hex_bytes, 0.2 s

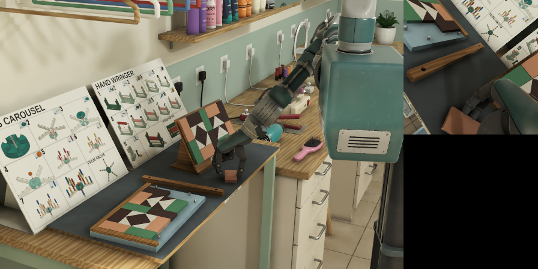R 87 699 1584, -1 100 -1, -100 -1 7, 31, tips 15 17 124, 24 62 126, 6 63 126, -9 40 58, -21 40 53. Base. Camera 1609, 0 34 94, 100 -1 0

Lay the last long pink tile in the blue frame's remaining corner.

88585E6B77FA8046FFD438008008008008008008008008007F480D7FA7FE8057F1800800800
